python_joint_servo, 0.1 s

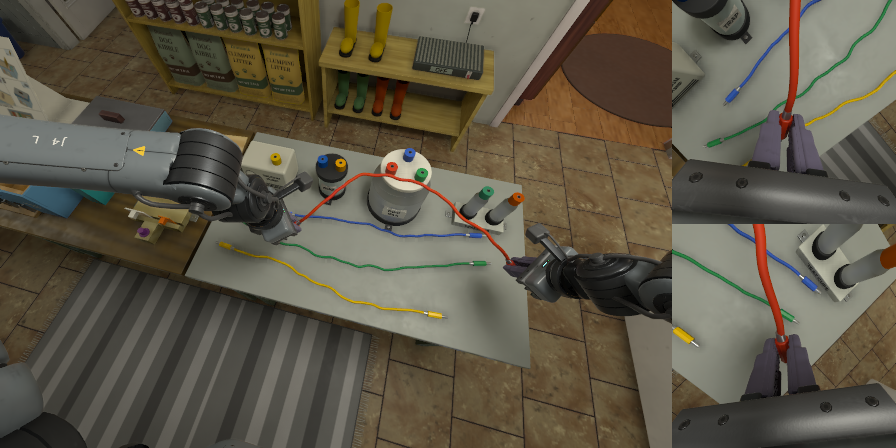R joints 111 69 -120 122 -59 -13 -101, 472 -324 170, 37 9 -93, 81 -52 27, 14. L joints 114 47 -118 129 -61 -8 -62, 433 173 196, 27 -14 -95, -77 -63 -12, 14. Torso joints 582. Base. Camera 219 15 733, 41 11 -91, 25 -97 0
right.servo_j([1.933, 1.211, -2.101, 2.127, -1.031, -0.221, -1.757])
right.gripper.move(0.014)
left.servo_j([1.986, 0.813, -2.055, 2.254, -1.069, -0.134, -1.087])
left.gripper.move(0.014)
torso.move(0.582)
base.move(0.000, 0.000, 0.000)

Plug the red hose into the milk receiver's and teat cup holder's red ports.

right.servo_j([1.917, 1.312, -2.067, 2.118, -0.896, -0.233, -1.752])
right.gripper.move(0.000)
left.servo_j([1.963, 0.844, -2.008, 2.260, -0.972, -0.241, -1.057])
left.gripper.move(0.000)
